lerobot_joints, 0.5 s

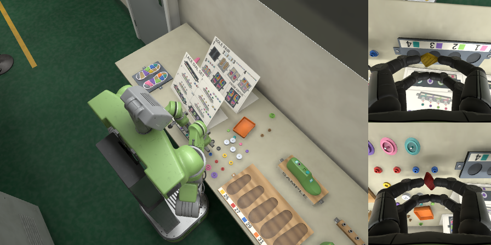R joints -42 -48 70 99 50 -146 11, 319 -36 87, 20 -1 -98, 7 100 1, 15, tips 18 -17 131, 18 15 131, -18 6 131, -18 -6 131. L joints -13 -44 43 124 119 147 39, 317 148 69, 20 -1 -98, 7 100 0, 29, tips 18 22 131, 18 -24 131, -18 -6 130, -18 6 130. Torso joints 729. Base. Camera -122 -540 1593, 26 41 -88, 76 -65 -8
{"right_j1.pos": -41.9, "right_j2.pos": -48.0, "right_j3.pos": 69.6, "right_j4.pos": 98.8, "right_j5.pos": 49.8, "right_j6.pos": -146.3, "right_j7.pos": 10.6, "right_grip.pos": 12, "right_thumb_x.pos": 18.4, "right_thumb_y.pos": -16.6, "right_thumb_z.pos": 131.2, "right_index_x.pos": 18.4, "right_index_y.pos": 14.8, "right_index_z.pos": 130.8, "right_middle_x.pos": -18.4, "right_middle_y.pos": 5.8, "right_middle_z.pos": 130.6, "right_ring_x.pos": -18.4, "right_ring_y.pos": -6.3, "right_ring_z.pos": 130.7, "left_j1.pos": -12.5, "left_j2.pos": -44.1, "left_j3.pos": 43.3, "left_j4.pos": 124.3, "left_j5.pos": 119.2, "left_j6.pos": 146.9, "left_j7.pos": 38.8, "left_grip.pos": 23, "left_thumb_x.pos": 18.4, "left_thumb_y.pos": 21.7, "left_thumb_z.pos": 131.4, "left_index_x.pos": 18.4, "left_index_y.pos": -23.8, "left_index_z.pos": 131.3, "left_middle_x.pos": -18.4, "left_middle_y.pos": -6.2, "left_middle_z.pos": 130.1, "left_ring_x.pos": -18.4, "left_ring_y.pos": 6.3, "left_ring_z.pos": 130.0, "t1.pos": 729.4, "forward.pos": 0.0, "left.pos": 0.0, "turn_left.pos": 0.0}

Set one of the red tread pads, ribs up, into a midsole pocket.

{"right_j1.pos": -42.0, "right_j2.pos": -47.9, "right_j3.pos": 69.7, "right_j4.pos": 98.6, "right_j5.pos": 49.8, "right_j6.pos": -146.3, "right_j7.pos": 10.8, "right_grip.pos": 1, "right_thumb_x.pos": 18.4, "right_thumb_y.pos": -13.2, "right_thumb_z.pos": 129.6, "right_index_x.pos": 18.4, "right_index_y.pos": 10.7, "right_index_z.pos": 128.6, "right_middle_x.pos": -18.4, "right_middle_y.pos": 1.3, "right_middle_z.pos": 128.4, "right_ring_x.pos": -18.4, "right_ring_y.pos": -1.8, "right_ring_z.pos": 128.5, "left_j1.pos": -12.4, "left_j2.pos": -44.1, "left_j3.pos": 43.4, "left_j4.pos": 124.3, "left_j5.pos": 119.2, "left_j6.pos": 147.0, "left_j7.pos": 38.6, "left_grip.pos": 11, "left_thumb_x.pos": 18.4, "left_thumb_y.pos": 17.5, "left_thumb_z.pos": 129.3, "left_index_x.pos": 18.4, "left_index_y.pos": -18.1, "left_index_z.pos": 129.1, "left_middle_x.pos": -18.4, "left_middle_y.pos": -2.8, "left_middle_z.pos": 128.6, "left_ring_x.pos": -18.4, "left_ring_y.pos": 3.5, "left_ring_z.pos": 128.4, "t1.pos": 729.4, "forward.pos": 4.8, "left.pos": 68.5, "turn_left.pos": -2.0}
